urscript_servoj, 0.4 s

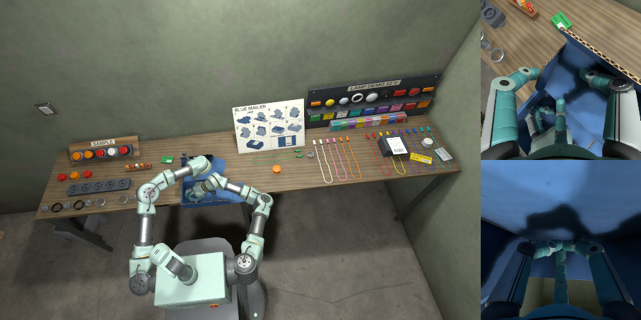R joints 69 22 -67 95 -111 70 73, 519 83 865, 5 75 -66, -89 34 32, 1, tips 0 -5 143, 5 8 144, -11 6 147. L joints 119 -3 -119 72 -126 110 9, 623 62 994, 44 50 -75, 87 -44 21, 67, tips 0 41 147, 36 -21 147, -35 -21 147. Torso joints 245. Base. Camera -188 -295 2238, 55 4 -83, -9 -99 -10
servoj([1.2083, 0.3903, -1.1734, 1.6604, -1.9287, 1.2205, 1.2804]) # right
rq_move(252) # right
set_thumb([0.000, -0.005, 0.143]) # right
set_index([0.005, 0.008, 0.144]) # right
set_middle([-0.011, 0.006, 0.147]) # right
servoj([2.0749, -0.0509, -2.0856, 1.2599, -2.1969, 1.9275, 0.1591]) # left
rq_move(135) # left
set_thumb([0.000, 0.041, 0.147]) # left
set_index([0.036, -0.021, 0.147]) # left
set_middle([-0.035, -0.021, 0.147]) # left
set_torso([0.245])
set_base([0.000, 0.000, 0.0000])

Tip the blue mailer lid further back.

servoj([1.1986, 0.3874, -1.1870, 1.6537, -1.9325, 1.2263, 1.2797]) # right
rq_move(242) # right
set_thumb([0.000, -0.012, 0.147]) # right
set_index([0.009, 0.005, 0.146]) # right
set_middle([-0.010, 0.006, 0.147]) # right
servoj([2.0805, 0.0507, -1.9959, 1.3700, -2.1863, 1.8533, 0.2060]) # left
rq_move(138) # left
set_thumb([0.000, 0.042, 0.147]) # left
set_index([0.034, -0.018, 0.146]) # left
set_middle([-0.036, -0.021, 0.147]) # left
set_base([0.000, 0.000, -0.0006])
